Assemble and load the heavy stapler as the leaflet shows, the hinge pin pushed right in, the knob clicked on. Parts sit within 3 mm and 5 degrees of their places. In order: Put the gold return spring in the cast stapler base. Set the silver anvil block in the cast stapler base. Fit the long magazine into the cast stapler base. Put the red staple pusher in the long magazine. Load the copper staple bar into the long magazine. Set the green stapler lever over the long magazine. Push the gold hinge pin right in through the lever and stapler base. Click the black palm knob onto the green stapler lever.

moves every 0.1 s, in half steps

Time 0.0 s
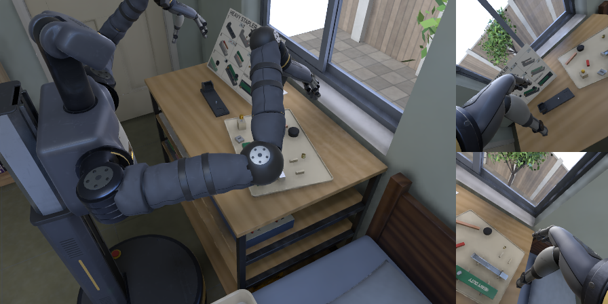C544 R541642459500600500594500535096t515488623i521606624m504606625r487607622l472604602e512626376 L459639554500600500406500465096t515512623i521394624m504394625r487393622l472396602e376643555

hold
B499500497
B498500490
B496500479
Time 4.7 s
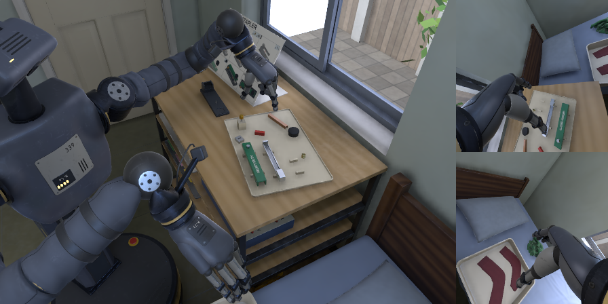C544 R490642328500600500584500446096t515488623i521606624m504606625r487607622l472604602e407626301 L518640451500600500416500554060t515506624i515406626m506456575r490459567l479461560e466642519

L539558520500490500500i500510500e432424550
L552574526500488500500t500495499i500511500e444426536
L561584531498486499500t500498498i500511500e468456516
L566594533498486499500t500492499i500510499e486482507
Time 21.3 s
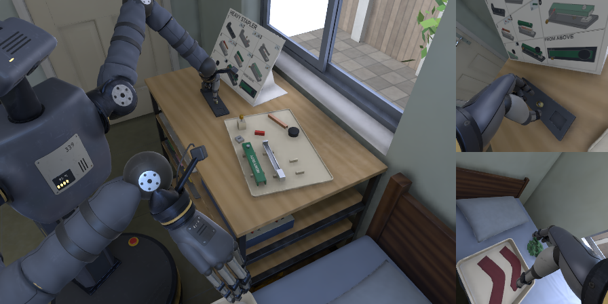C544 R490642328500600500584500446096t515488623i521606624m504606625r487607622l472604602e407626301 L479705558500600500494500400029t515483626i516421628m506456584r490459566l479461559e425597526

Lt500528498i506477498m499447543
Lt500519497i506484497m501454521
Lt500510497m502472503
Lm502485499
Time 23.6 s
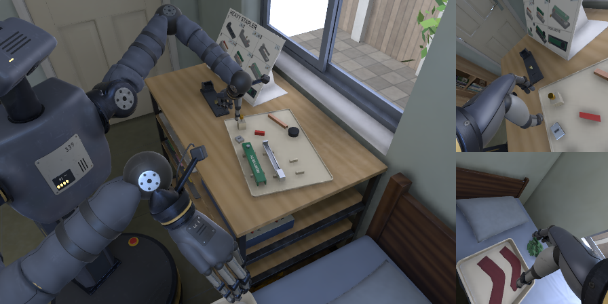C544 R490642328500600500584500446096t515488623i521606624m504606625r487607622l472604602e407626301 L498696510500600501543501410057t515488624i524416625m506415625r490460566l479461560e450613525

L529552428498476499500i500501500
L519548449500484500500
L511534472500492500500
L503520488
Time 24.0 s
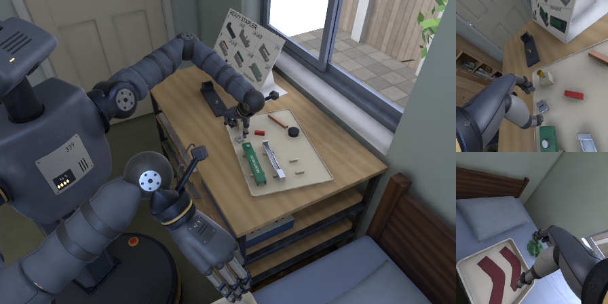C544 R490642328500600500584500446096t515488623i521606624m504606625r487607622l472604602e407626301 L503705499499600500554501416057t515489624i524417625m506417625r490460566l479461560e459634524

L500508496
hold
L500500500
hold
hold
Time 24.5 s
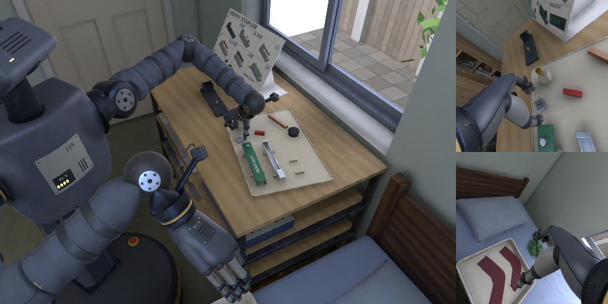C544 R490642328500600500584500446096t515488623i521606624m504606625r487607622l472604602e407626301 L503707498500600500554500416057t515489624i524417625m506417625r490460566l479461560e459634524

L500504500t500495500i500504500m500504500
L500510500i500505500m500505500
L498518499501498498500t500495500i500505500m500505500
L498522499t500496500i500505500m500505500
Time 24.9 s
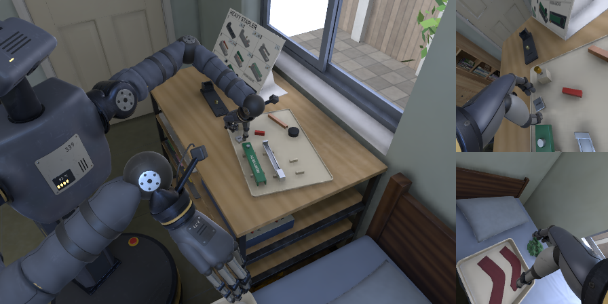C544 R490642328500600500584500446096t515488623i521606624m504606625r487607622l472604602e407626301 L503709498500600500555500417048t515484624i524422625m506422625r490460566l479461560e460635523

L500524500t500496500i500505500m500505500
L499522502i500505500m500505500
L499516502t500497500i500505500m500505500
L500510500t500496500i500505500m500505500
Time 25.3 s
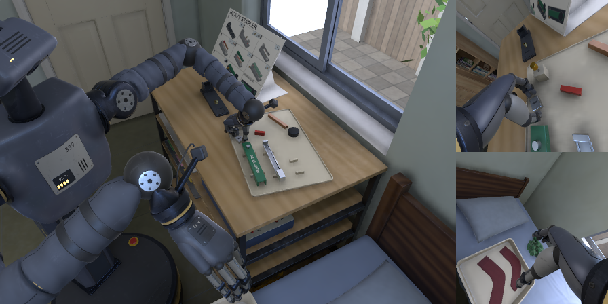C544 R490642328500600500584500446096t515488623i521606624m504606625r487607622l472604602e407626301 L503714498500600500555500417038t515481624i524428625m506428625r490460566l479461560e460638523

Li500505500m500505500
L500502500t500496500i500505500m500505500
Lt500496500i500505500m500505500
Lt500496500i500505500m500505500
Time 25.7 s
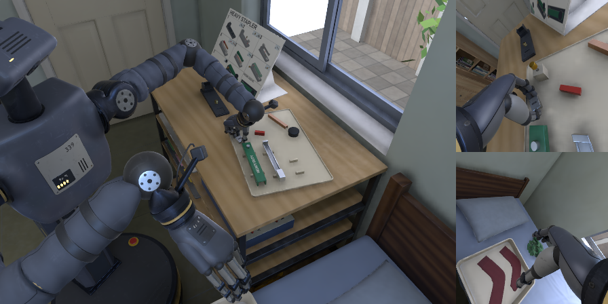C544 R490642328500600500584500446096t515488623i521606624m504606625r487607622l472604602e407626301 L503714498500600500555500417029t515477624i524433625m506433625r490460566l479461560e460638523

Lt500496500i500503500m500502500
Lm500502499r500500499l500500499
Lt501491498i499504498m500504498r500500497l500500498
Lt501485496i499507497m500507497l501500497
Lt501485496r500500497
Lt501484496i499509498m499508497r500500497l501499497
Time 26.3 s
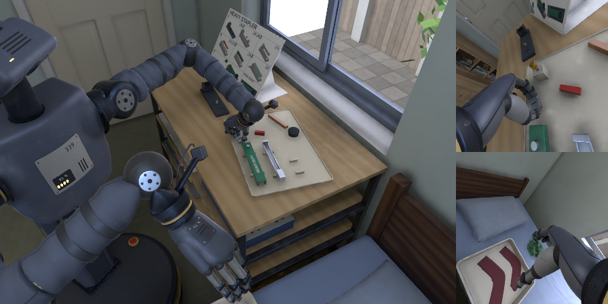C544 R490642328500600500584500446096t515488623i521606624m504606625r487607622l472604602e407626301 L503714498500600500555500417025t515475624i524435625m507434625r490460563l479461557e460638523

Lt501485496r500500497
Lr500500497l500500498
L498498499r500500497l500500498
L498494499
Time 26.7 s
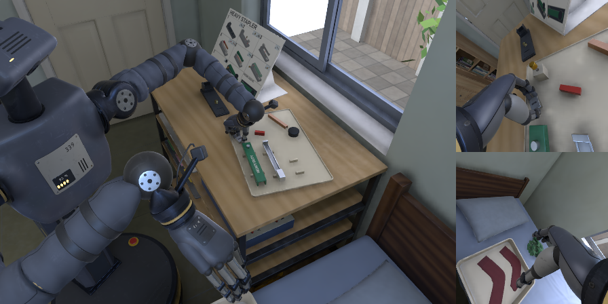C544 R490642328500600500584500446096t515488623i521606624m504606625r487607622l472604602e407626301 L503714498500600500555500417025t515475624i524435625m506435625r490460560l479460555e460638523

L500486500r500499497l500499498
L499472502
L497458507500502500500
L490444522500504500500r499499499l500499498
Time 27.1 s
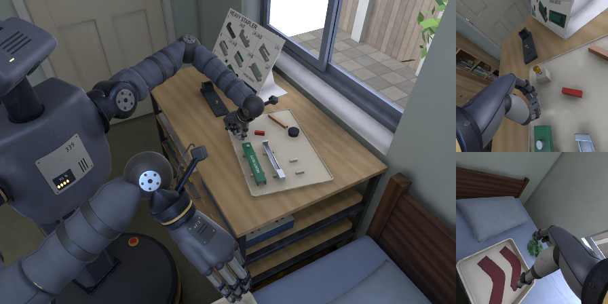C544 R490642328500600500584500446096t515488623i521606624m504606625r487607622l472604602e407626301 L503709499501600500555500416025t515475624i524435625m506435625r491459557l479459553e459634524

L485434537500504500500
L477434560500506500500
L468444578500510500500r500499499e437392504
L461460594499512502500e428406502
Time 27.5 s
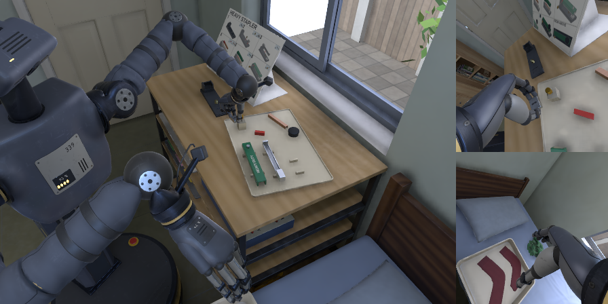C544 R490642328500600500584500446096t515488623i521606624m504606625r487607622l472604602e407626301 L498696511501600500550500414025t515475624i524435625m506435625r490458557l478458551e450612525

L459478602499512502500
L458502604500512500500
L460522600500512500500
L466542588502510501500
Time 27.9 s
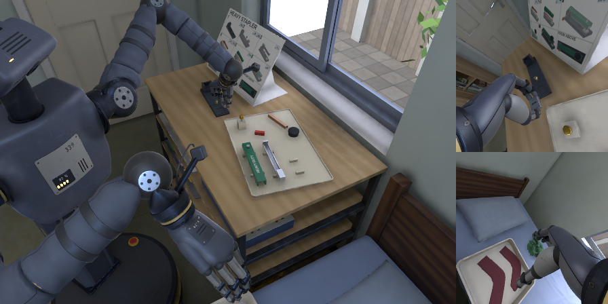C544 R490642328500600500584500446096t515488623i521606624m504606625r487607622l472604602e407626301 L489695533500600499542499409025t515475624i524435625m506435625r490458556l478458551e437600525

L472556575502508501500
L480558552500506500500
L487550533501504498500
L493534515503502499500
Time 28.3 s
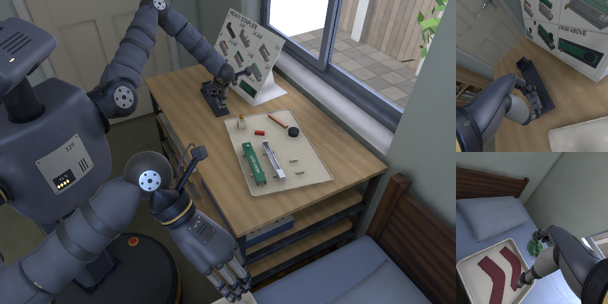C544 R490642328500600500584500446096t515488623i521606624m504606625r487607622l472604602e407626301 L485706544500600499538499408025t515475624i524435625m506435625r490458556l478458551e437602526

L498520504
L500508500
hold
hold
hold
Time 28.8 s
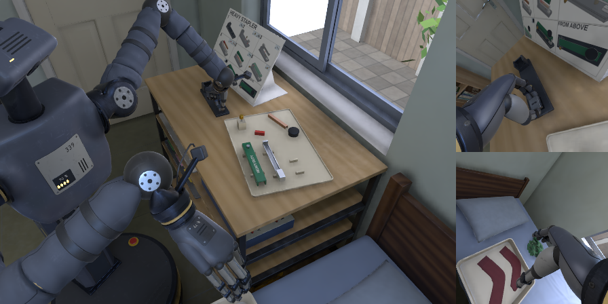C544 R490642328500600500584500446096t515488623i521606624m504606625r487607622l472604602e407626301 L484710546500600500538500407025t515475624i524435625m506435625r490458556l478458551e438604526

hold
L500500500497500501500
L500502500489500504500
L499506502487500505500
L499508502485500504500
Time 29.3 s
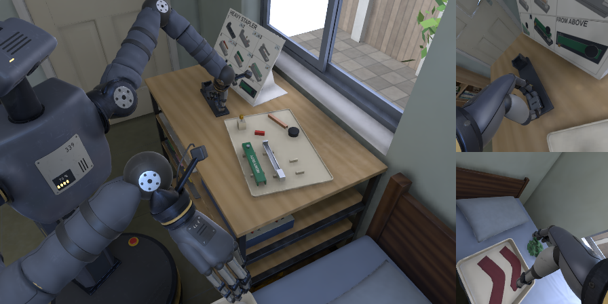C544 R490642328500600500584500446096t515488623i521606624m504606625r487607622l472604602e407626301 L484711546498600494538495407025t515475624i524435625m506435625r490458556l478458551e438604526

L500506500487500505500
L500504500
L500502500
L501500503
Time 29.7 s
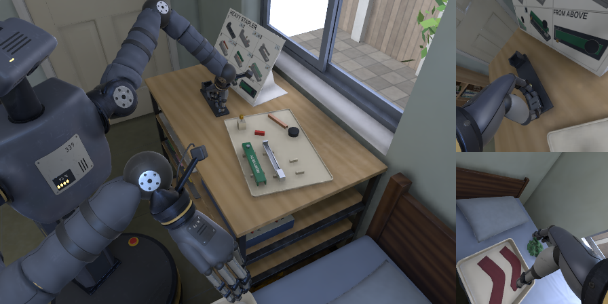C544 R490642328500600500584500446096t515488623i521606624m504606625r487607622l472604602e407626301 L484712546496599488538491408025t515475624i524435625m506435625r490458556l478458551e438605527

hold
L500500504
L501502503505500498500
L500502500513500495500
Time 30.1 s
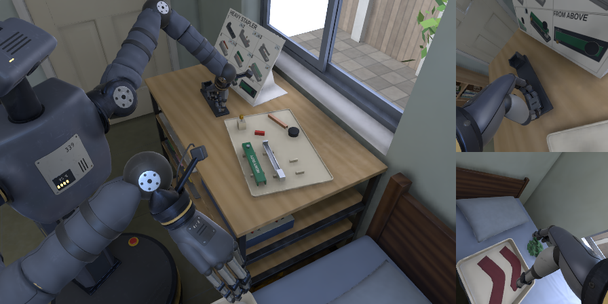C544 R490642328500600500584500446096t515488623i521606624m504606625r487607622l472604602e407626301 L484712546497599490538492408025t515475624i524436625m506435625r490458556l478458551e438605527

L498502495515500492500
L498504495514500493500t501484496m500506498r500499500
L499502497509500495500
hold
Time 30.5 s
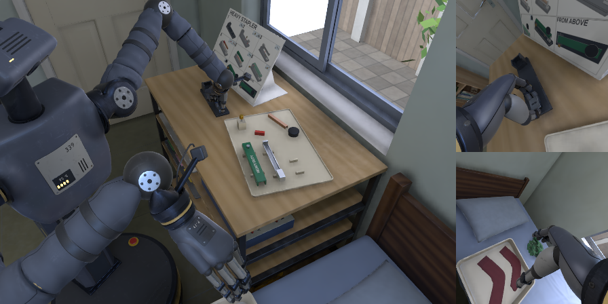C544 R490642328500600500584500446096t515488623i521606624m504606625r487607622l472604602e407626301 L484712546501600500537499407025t515475624i524435625m506435625r490457556l478458551e439605526

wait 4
Lt501492498i499504499m500503499
Lt500499500i500501500m500501500
Lt500501500i500498500m500498500
Lt500502500i500497500m500497500
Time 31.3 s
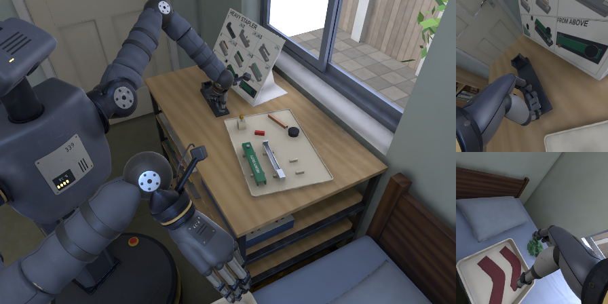C544 R490642328500600500584500446096t515488623i521606624m504606625r487607622l472604602e407626301 L484712546501600500537499407028t514477624i524434625m506434625r490457556l478458551e439605526

Lt500503500i500495500m500495500
Lt500508500i500489500m500490500r500501502l500501501
Li500487500m500488500r500500504l501503503
Lt501504500i500487500m500489500r500502506l500502505
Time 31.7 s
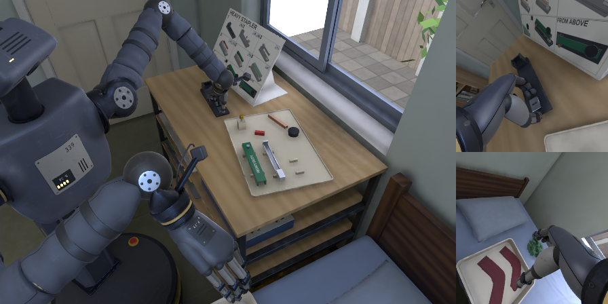C544 R490642328500600500584500446096t515488623i521606624m504606625r487607622l472604602e407626301 L484712546501600500537499407046t514484624i523423625m506424625r490458559l479460553e439605526

Li500491500m500492500r500501503
Li500498500r500503504l500500502
Li500503500r500502503l501500502
Li500505500
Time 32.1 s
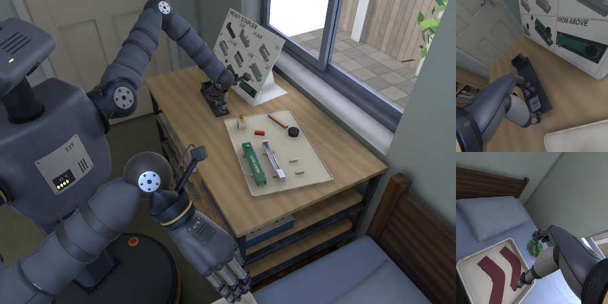C544 R490642327500600500584500446096t515488623i521606624m504606625r487607622l472604602e407626301 L484712545502600500538499407049t515484624i523420625m506421625r490461564l479461556e439605526

L499498502m501496501r500500502
L499492502l500500502
L503478499500502500500m501497501r500499501
L507464490500506500500m501499500r500499501l500500502
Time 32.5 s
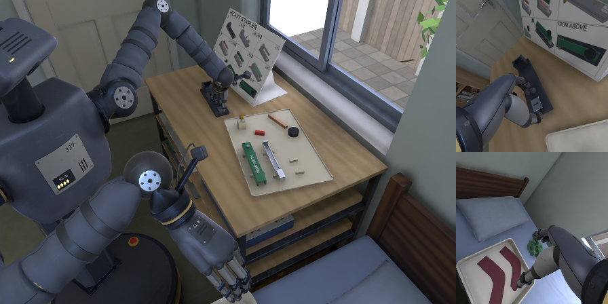C544 R490642328500600500584500446096t515488623i521606624m504606625r487607622l472604602e407626301 L485709545501600500537499407050t515484624i523422625m507418626r490460565l479461559e438603526

L515454472500518500500m500503500
L529444447500530500500m500504500
L541444426500542500500
L553450410500552500500m500502500
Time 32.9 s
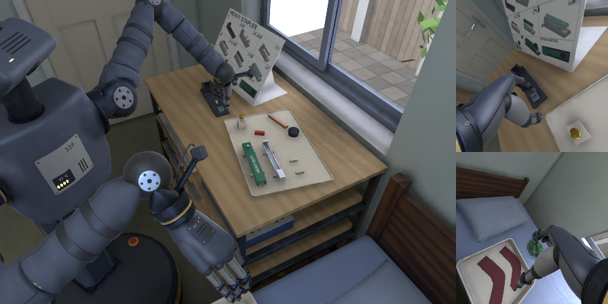C544 R490642328500600500584500446096t515488623i521606624m504606625r487607622l472604602e407626301 L492698533501600500512500401048t515484624i523422625m507421626r490460566l479461559e435598524

L558460399499558502500
L561474394499562502500
L561486392500564500500
L564494391500564500500
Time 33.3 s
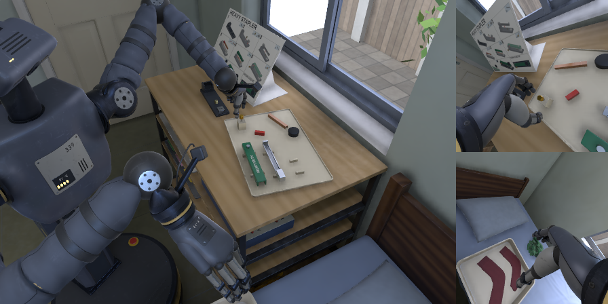C544 R490642328500600500584500446096t515488623i521606624m504606625r487607622l472604602e407626301 L503693513500600500472500404047t515484624i523422625m507422626r490460566l479461559e439600524

L565500389498564499500
L565502389498564499500
L563508388498564499500
L562514390498564499500
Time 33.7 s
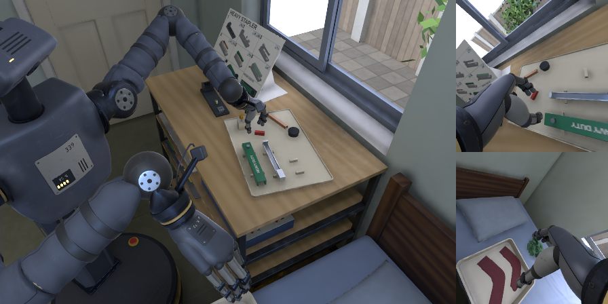C544 R490642328500600500584500446096t515488623i521606624m504606625r487607622l472604602e407626301 L519693486499600500426499432047t515484624i523422625m507422626r490460566l479461559e449611524

L563524393498564499500
L562534396499560497500
L553542410499552497500
L541542431500540500500
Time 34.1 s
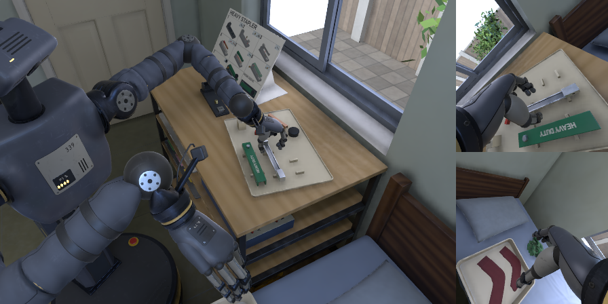C544 R490642328500600500584500446096t515488623i521606624m504606625r487607622l472604602e407626301 L531700465500600500405500468047t515484624i523422625m507422626r490460566l479461559e460635523

L526536455500526500500
L513526477499512497500
L503514493499504497500
hold
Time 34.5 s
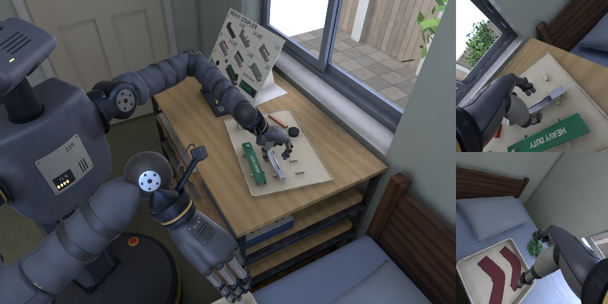C544 R490642328500600500584500446096t515488623i521606624m504606625r487607622l472604602e407626301 L534705461500600500403500476047t515484624i523422625m507422626r490460566l479461559e462647521

hold
hold
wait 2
L498504499t500495500i500505500m500506500
L500510500
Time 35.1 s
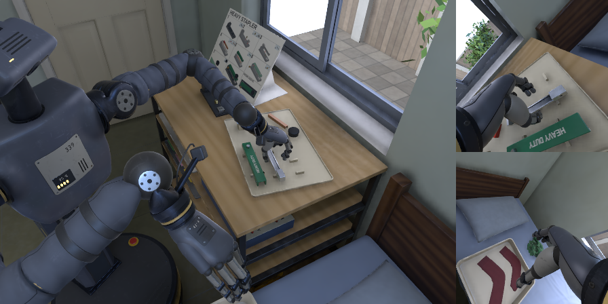C544 R490642328500600500584500446096t515488623i521606624m504606625r487607622l472604602e407626301 L533706461500600500403500476043t515482624i523424625m507425626r490460566l479461559e462647521

L500518500i500505500m500506500
L500524500t500496500i500505500m500506500
L500526500t500496500i500505500m500506500
L500524500i500505500m500506500
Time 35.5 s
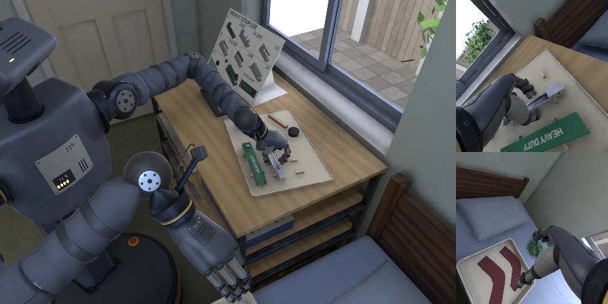C544 R490642328500600500584500446096t515488623i521606624m504606625r487607622l472604602e407626301 L534711461500600500403500476031t515477624i523431625m507432626r490460566l479461559e463649521

L500518500t500496500i500505500m500506500
L500510500t500496500i500505500m500506500
L500504500t500496500i500505500m500506500
Lt500496500i500505500m500506500
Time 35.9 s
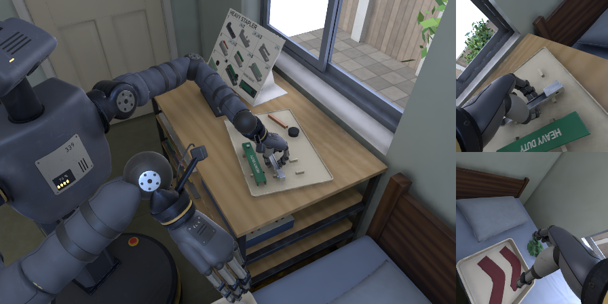C544 R490642328500600500584500446096t515488623i521606624m504606625r487607622l472604602e407626301 L534713461500600500403500476022t516474624i523436625m507438626r490460566l479461559e463650520

Lt499496500i500505500m500501499
Lt499495500i500505500
Lt499500500i500505500
Lt500495499i500502499m499505499
Lt501488497i499505498m499508498r500500498l500500498
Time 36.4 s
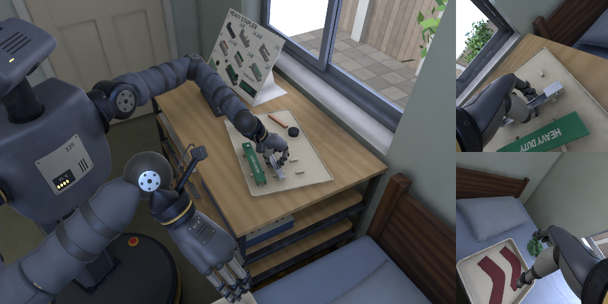C544 R490642328500600500584500446096t515488623i521606624m504606625r487607622l472604602e407626301 L534713461500600500403500476018t515473625i524440626m507439625r490460566l479461559e463650520

Lt502480494i498507497m499510497r500500497
Lt502480493i498508497l501500497
Lt502480494i499509497m500510496r500500497
Lr500500497l501499498
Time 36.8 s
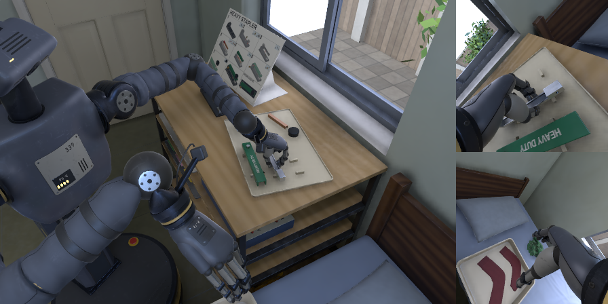C544 R490642328500600500584500446096t515488623i521606624m504606625r487607622l472604602e407626301 L534713461500600500403500476015t515470624i523440625m506441626r490460563l479461557e463650520

Ll500500498
Lr500500497l500500498
L498494499i498509497l500500498
L498486499
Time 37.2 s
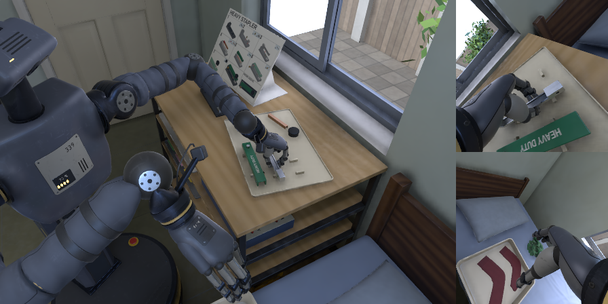C544 R490642328500600500584500446096t515488623i521606624m504606625r487607622l472604602e407626301 L534713461500600500403500476015t516471624i524441625m507441626r491460560l479461554e463650520

L500472500r500499497l500499498
L500458500
L499448502499498502500
L495446506499494502500
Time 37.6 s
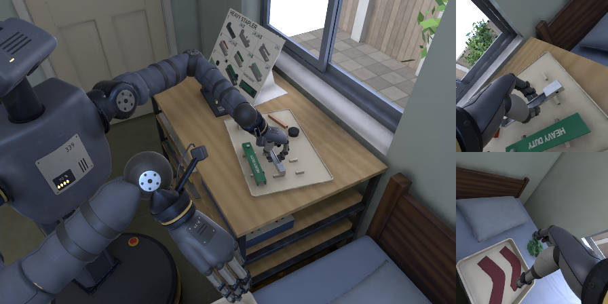C544 R490642328500600500584500446096t515488623i521606624m504606625r487607622l472604602e407626301 L534706461500600500403500476015t516470624i524441625m507441626r491459557l479460552e462646521

L488454521500482500500m499511495r499499499l500499499
L479462536500470500500
L471472553500456500500
L463480565502444501500
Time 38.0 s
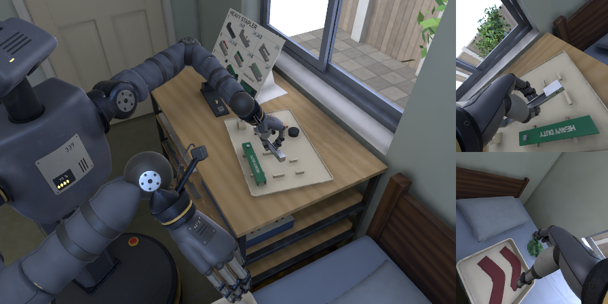C544 R490642328500600500584500446096t515488623i521606624m504606625r487607622l472604602e407626301 L529696468500600499410500456015t516471624i524441625m507441626r490458556l478459551e460635523

L461486570502438501500
L460486572500436500500
L459488574499436502500
L459488574501438503500
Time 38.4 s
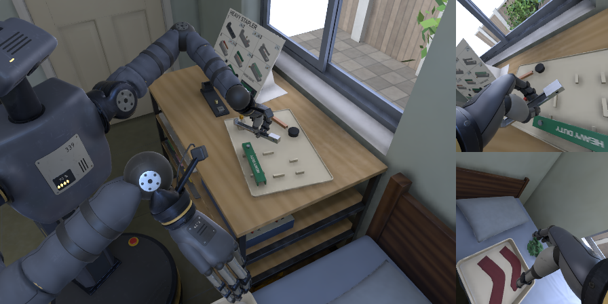C544 R490642328500600500584500446096t515488623i521606624m504606625r487607622l472604602e407626301 L521694484500600499440500420015t516471624i524441625m507441626r490458556l478459551e456623524

L459492574502436501500
L459496574502436501500
L462498573499436502500
L460498572499436502500
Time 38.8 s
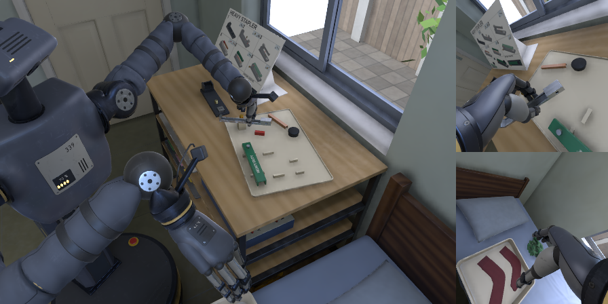C544 R490642328500600500584500446096t515488623i521606624m504606625r487607622l472604602e407626301 L512693499500600499483500401015t516471624i524441625m507441626r490458556l478459551e452615524

L460498572502438501500
L459498574502438501500
L459498574501436503500
L460498572499436502500
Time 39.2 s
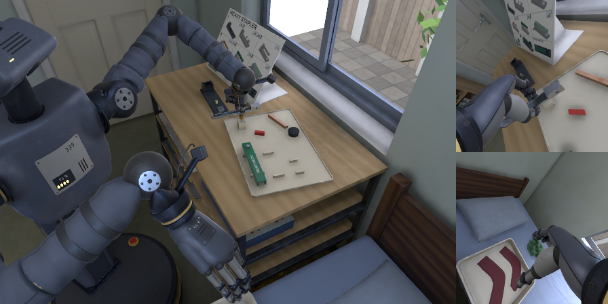C544 R490642328500600500584500446096t515488623i521606624m504606625r487607622l472604602e407626301 L503693515500600500531500405015t516471624i524441625m507441626r490458556l478459551e447610525

L460500572500438500500
L460500572502438501500
L460498572502438501500
L460498572500438500500
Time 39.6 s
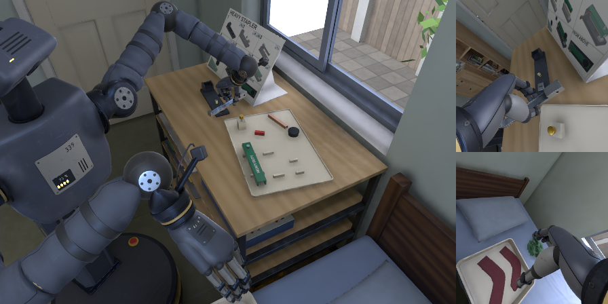C544 R490642328500600500584500446096t515488623i521606624m504606625r487607622l472604602e407626301 L495693531500600500571500429015t516471624i524441625m507441626r490458556l478459551e444607525

L460500572500438500500
L460502572499438502500
L460506572501438503500
L460510572502438501500
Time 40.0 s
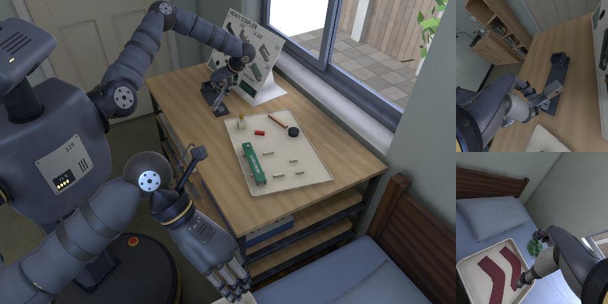C544 R490642328500600500584500446096t515488623i521606624m504606625r487607622l472604602e407626301 L486694547500600500595500469015t516471624i524441625m507441626r490458556l478459551e442608526

L460512572500438500500
L461510570500438500500
L462512566502442501500
L468518560502448501500
